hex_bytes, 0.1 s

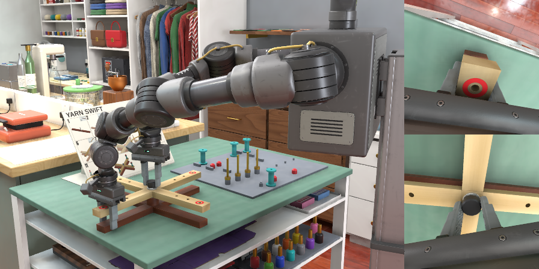R -164 507 1442, 0 100 0, -94 0 35, 31. L -279 582 1302, 0 100 0, -77 0 64, 36. Base. Camera 600, 0 24 97, 100 1 0

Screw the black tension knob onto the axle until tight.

800800800805801A61FFF800800800800800800C3D800800800
